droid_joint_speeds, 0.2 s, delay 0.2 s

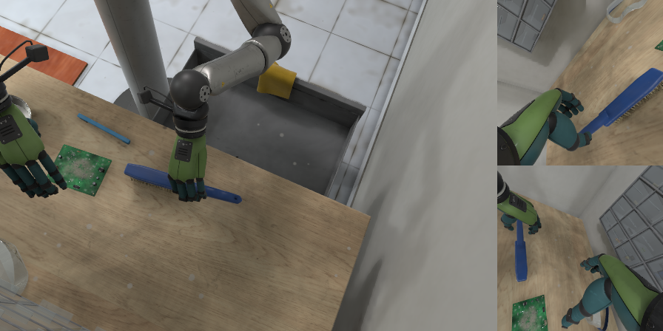R joints 78 33 -60 101 61 -85 36, 588 -80 1125, 0 0 -100, 91 41 0, 96, tips 15 -12 123, 21 106 124, 4 106 125, -13 107 122, -28 104 102. L joints 45 30 -35 104 30 -88 10, 606 181 998, 11 22 -97, -91 42 -1, 43, tips 15 -18 125, 21 -76 125, 4 -76 125, -12 -76 122, -28 -78 109. Camera 905 225 1872, -34 8 -93, 10 99 5

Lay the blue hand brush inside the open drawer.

[0.00, 0.00, 0.00, 0.00, 0.00, 0.00, 0.00, 0.00, 0.000, 0.000, 0.000, 0.000, 0.000, 0.000, 0.000, 0.000, 0.000, 0.000, 0.000, 0.000, 0.000, 0.000, 0.000, -0.16, 0.02, -0.03, -0.08, -0.09, 0.23, -0.02, 0.55, 0.000, 0.000, 0.000, 0.000, 0.000, 0.000, 0.000, 0.000, 0.000, 0.000, 0.000, 0.000, 0.000, 0.000, 0.000]
